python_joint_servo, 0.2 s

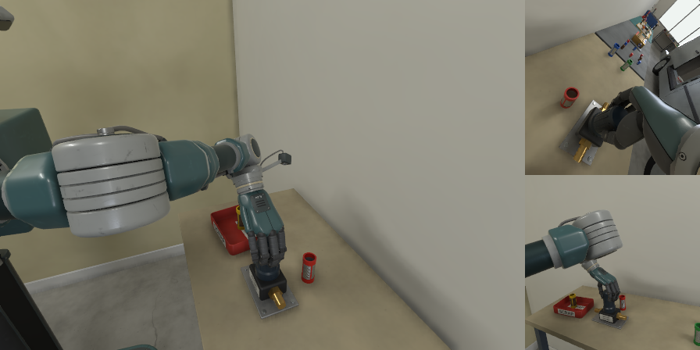R joints 105 28 -114 93 -101 101 -41, 571 -156 112, -1 0 -100, 21 -98 0, 41, tips 14 19 124, 21 75 126, 3 75 126, -13 68 121, -28 70 110. Torso joints 686. Base. Camera 455 -590 535, 21 86 -46, 97 -24 -1
arm.servo_j([1.836, 0.492, -1.998, 1.615, -1.767, 1.762, -0.721])
arm.gripper.move(0.041)
arm.move_thumb(0.014, 0.019, 0.124)
arm.move_index(0.021, 0.075, 0.126)
arm.move_middle(0.003, 0.075, 0.126)
arm.move_ring(-0.013, 0.068, 0.121)
arm.move_little(-0.028, 0.070, 0.110)
torso.move(0.686)
base.move(0.000, 0.000, 0.000)

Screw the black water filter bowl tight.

arm.servo_j([1.825, 0.382, -2.043, 1.370, -1.504, 1.869, -0.413])
arm.gripper.move(0.027)
arm.move_thumb(0.019, 0.059, 0.110)
arm.move_index(0.020, 0.050, 0.119)
arm.move_middle(0.004, 0.060, 0.121)
